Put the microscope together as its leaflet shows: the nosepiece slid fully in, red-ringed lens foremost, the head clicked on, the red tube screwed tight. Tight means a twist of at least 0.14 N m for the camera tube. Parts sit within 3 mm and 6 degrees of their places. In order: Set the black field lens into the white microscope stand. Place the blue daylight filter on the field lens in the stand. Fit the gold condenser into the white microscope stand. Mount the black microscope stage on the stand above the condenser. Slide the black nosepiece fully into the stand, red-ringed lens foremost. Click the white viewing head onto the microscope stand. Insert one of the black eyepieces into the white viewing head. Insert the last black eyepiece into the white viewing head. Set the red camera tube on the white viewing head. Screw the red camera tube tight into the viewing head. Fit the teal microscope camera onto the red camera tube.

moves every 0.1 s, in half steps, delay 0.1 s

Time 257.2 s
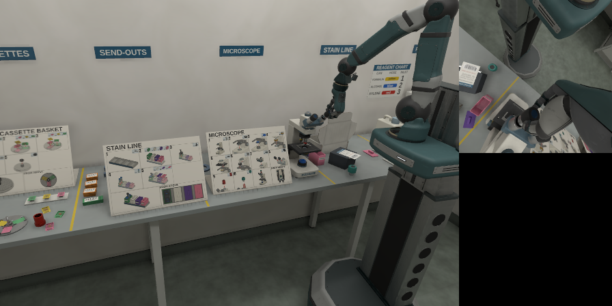C525 R624606595476571566515570430014t516526624i516566626m506545562e675494528

R497508508
R497508508
R497508508
R497506508
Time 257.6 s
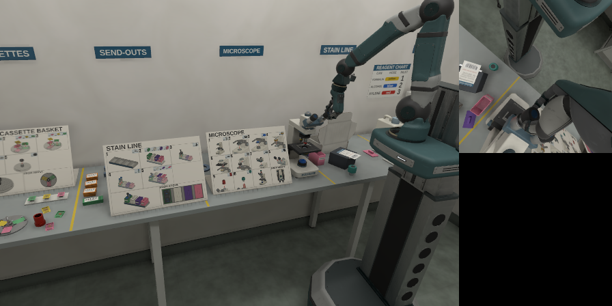C525 R623608596476571566516570430014t516526624i516566626m506545562e673494530

R499506507
R498508505
R496508506
R497506508
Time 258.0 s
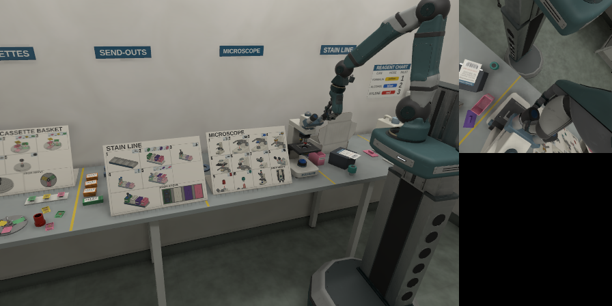C525 R623609598476571566516570430014t516526624i516566626m506545562e671494532

R497506508
R498508505500498500500
hold
R501500502
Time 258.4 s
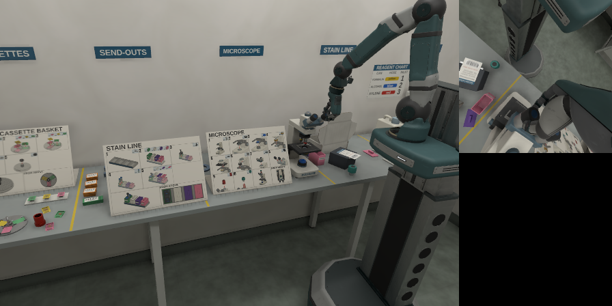C525 R622611599475571566517570431014t516526624i516565626m506545562e670494534

hold
hold
Rt501517495i502482494
Rt500506499i500494499
Rt500499500i500501500
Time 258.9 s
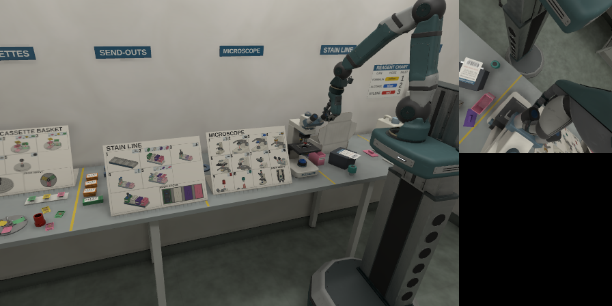C525 R622611599475571566517570431014t516526624i515566625m506545562e670494534

Rt500497500i501503500
Rt500495500i501505500
Rt500492500i501509500m500499505
Rt500495500i500507500m500499506
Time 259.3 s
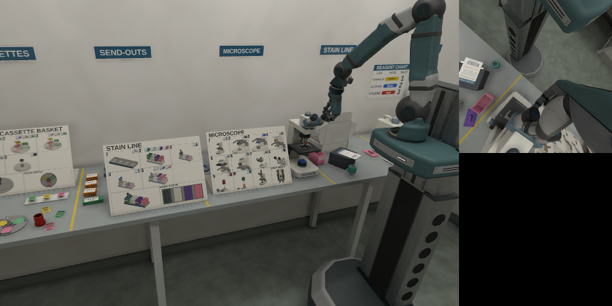C525 R622611599475571566517570431021t516522624i516571626m506545563e670494534

R500500500i499503500m500500506
Rm500500506
Rm500500506
Rt499500500
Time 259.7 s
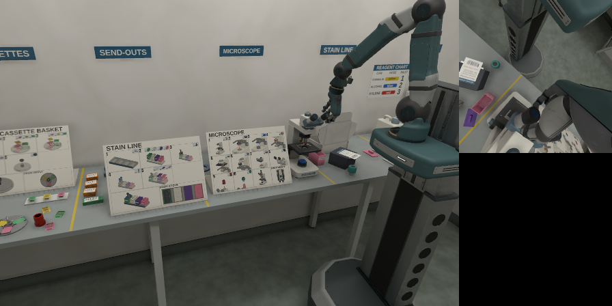C525 R622611599475571566517570431027t516518624i515575626m506544571e670494534

hold
hold
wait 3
R501498497
R505488487
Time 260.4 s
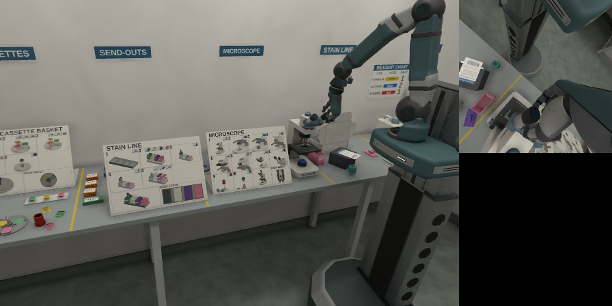C525 R622611599475571566517570431027t515518624i515575626m506544574e670494534

R508476476500498500500
R513464467500496500500
R514460464500494500500
R512468470
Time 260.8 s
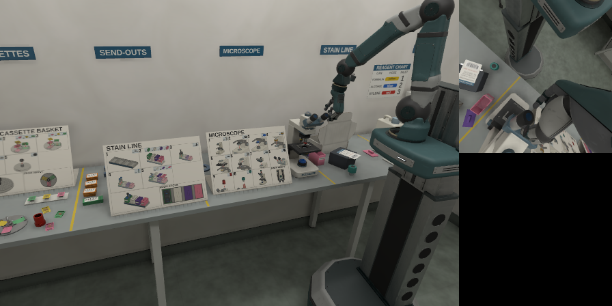C525 R625604593474571565518570431027t515518624i515575626m506544574e678494525

R507478479500498500500
R504488489500498500500
hold
hold
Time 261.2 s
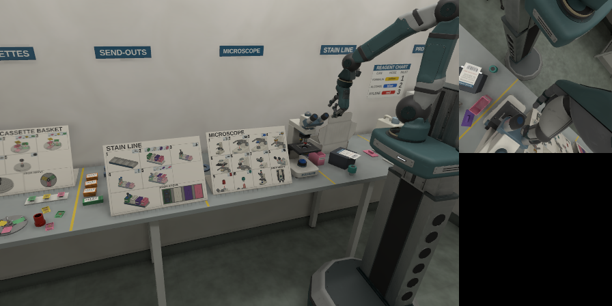C525 R626601590472571565519570432027t515518624i515575626m506544574e682494521

hold
R481502498499506503500t500497500i500503500
R462504496500514504500
R444506494500520509500
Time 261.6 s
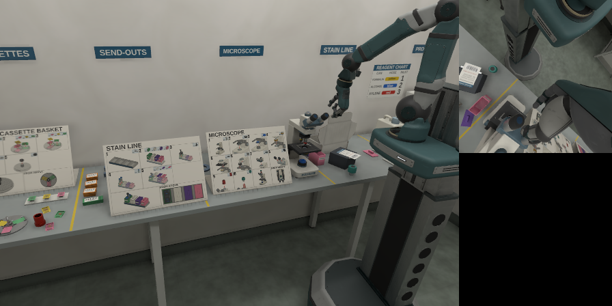C525 R622601589475571566515570431030t515516624i515577626m506544574e680494523

R428510494499526512500
R417516490498530514500
R411522488498532514500
R408526485496532515500
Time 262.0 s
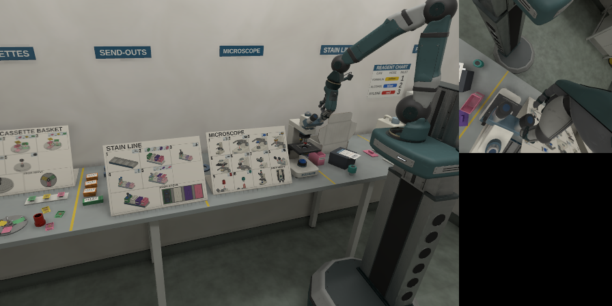C525 R606604588483569570493570429031t515515624i515578626m506544574e670494530

R407532484495532516500
R406538482495530516500
R407542484495530516500
R413548483493532517500
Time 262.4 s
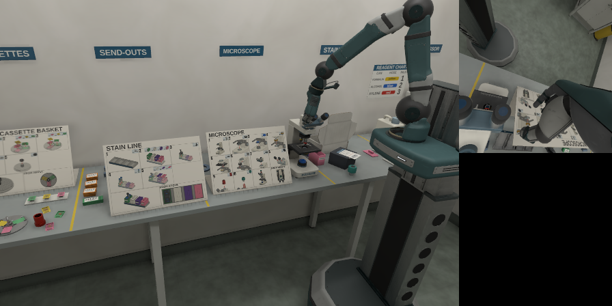C525 R590611586491571570472566430031t515515624i515578626m506544574e655497538

R420556479492532515500
R428560480492530515500
R433562482492530515500
R439566481489532514500
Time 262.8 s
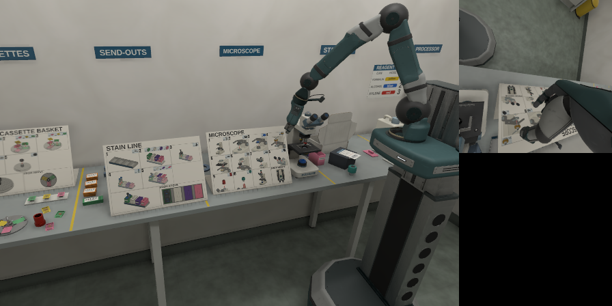C525 R572625583500575566447556437031t515515624i515578626m506544574e640504543

R445568483489532514500
R453562486491528513500
R462554486492522511500
R474540488495516507500
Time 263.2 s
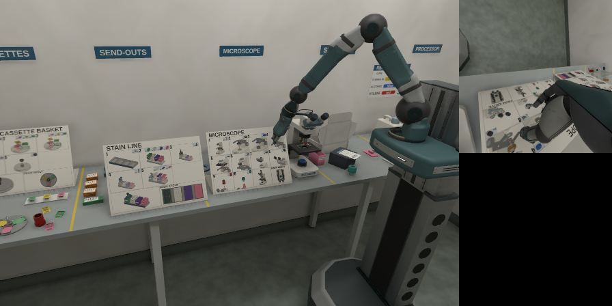C525 R563637580507580560431547445031t515515624i515578626m506544574e628513546

R483526493496512506500
R491514496
hold
hold
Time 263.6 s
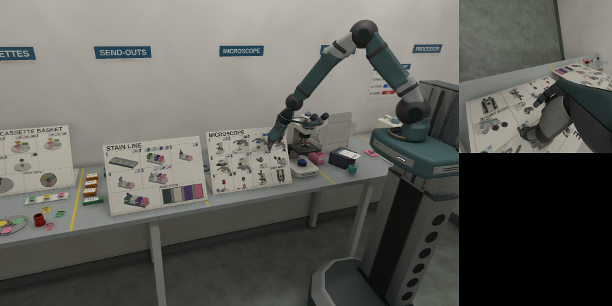C525 R560642579508581558426544449031t515515624i515578626m506544574e625516546

hold
hold
B503500500
B508500501
B515500502
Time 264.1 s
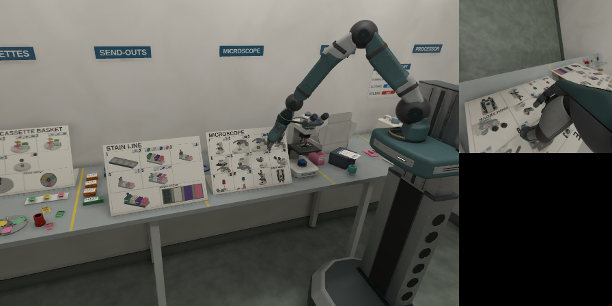C525 R560642579508581558426544449031t515515624i515578626m506544574e623515546

B521500502
B527500503
B532500504
B537500505
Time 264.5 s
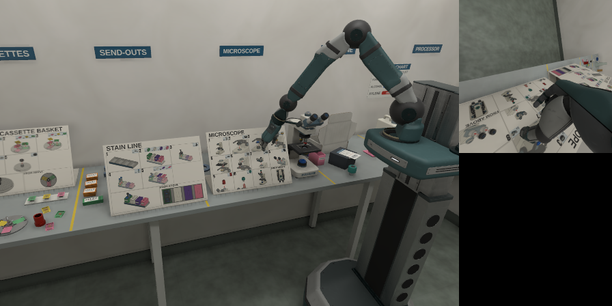C525 R550642576508581558426544448031t515515624i515578626m506544574e612515543

B543500505
B548500506
B552500506
B556501506
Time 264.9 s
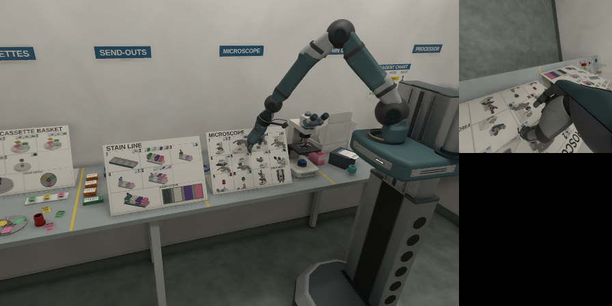C525 R528642568507581558427544447031t515515624i515578626m506544574e593515537

B560501506
B564500505
B567500505
B569501507
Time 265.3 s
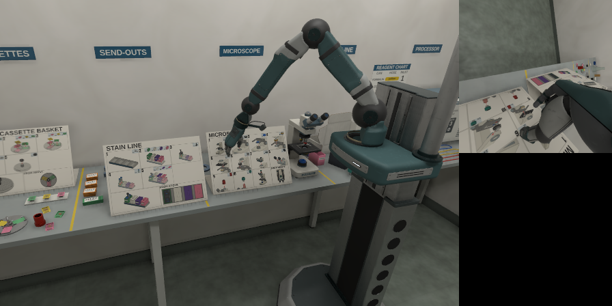C525 R501642559506581558428544446031t515515624i515578626m506544574e566515529

B571501508
B572500506
B574500506
B575501508
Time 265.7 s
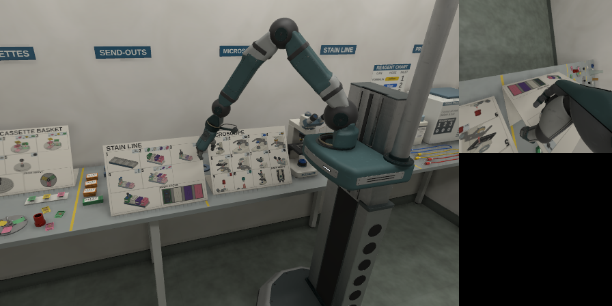C525 R470642547504581558429544444031t515515624i515578626m506544574e536515518

B575501508
B574501506
B572500506
B571500506
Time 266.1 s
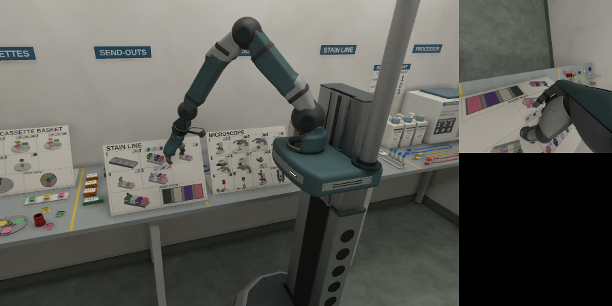C525 R442642536503581558431544443031t515515624i515578626m506544574e505515507

B570500507
B567501508
B564501507
B561500505
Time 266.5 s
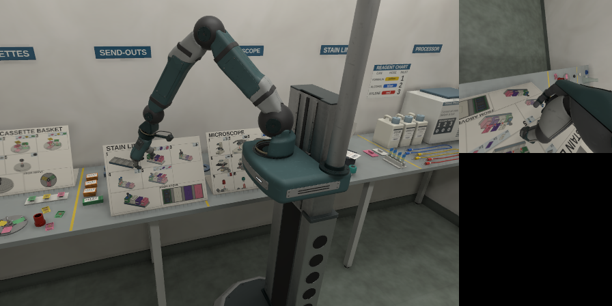C525 R410642522502581558432544441031t515515624i515578626m506544574e478515496

B558500504
B553500505
B548500505
B544500505
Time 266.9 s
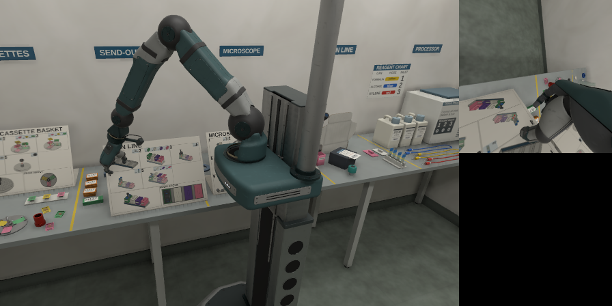C525 R387642512501581558433544440031t515515624i515578626m506544574e455515487

B539500505
B533500504
B527500503
B522500502
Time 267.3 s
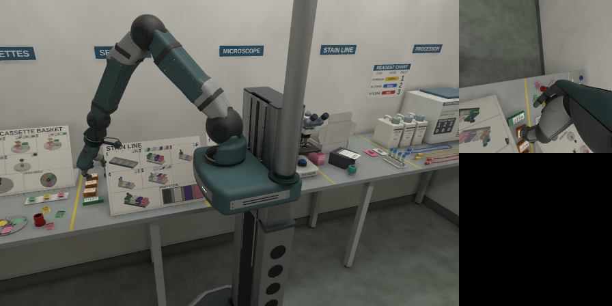C525 R373642506501581558433544440031t515515624i515578626m506544574e442515481

B516500501
B510500501
hold
hold
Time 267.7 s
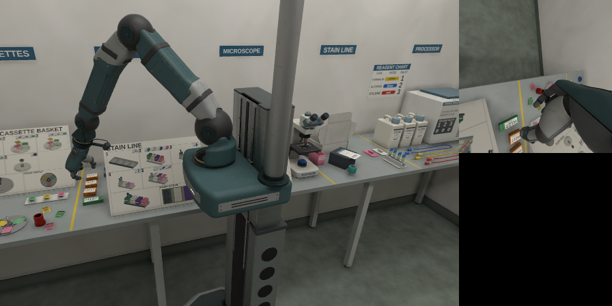C525 R368642503500581558434544439031t515515624i515578626m506544574e437515479

hold
hold
hold
R485506499497506503500
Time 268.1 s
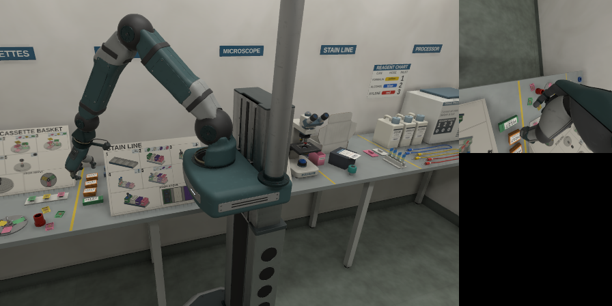C525 R369642503500581558434544439031t515515624i515578626m506544574e437515479

R469514496493514504500
R451524493490522508500
R439530489488526508500
R434532487485530511500
